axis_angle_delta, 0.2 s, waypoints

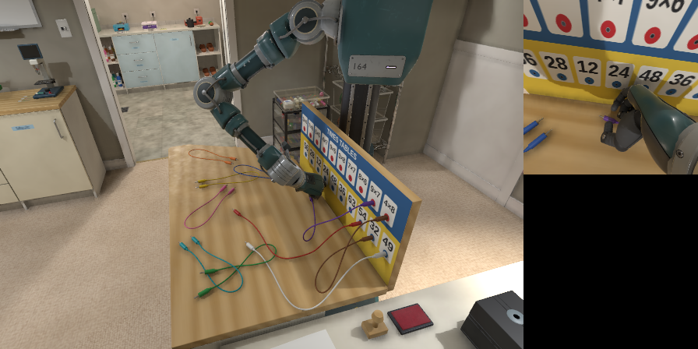R 80 -140 42, -47 -16 -87, -31 95 0, 12, tips 17 28 107, 18 66 107, 7 43 74, -10 40 66, -21 39 59. Base. Camera 963 -49 689, -80 -24 -55, -26 96 -4

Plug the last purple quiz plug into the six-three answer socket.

position: 0.0 0.1 -1.0; rotation: 0.22 0.97 -0.10 0.1; gripper: 1.2; thumb: 0.0 0.0 0.0; index: 0.0 0.0 0.0; middle: 0.0 0.0 0.0; ring: 0.0 0.0 0.0; little: 0.0 0.0 0.1
base: 0.0 0.0 0.0
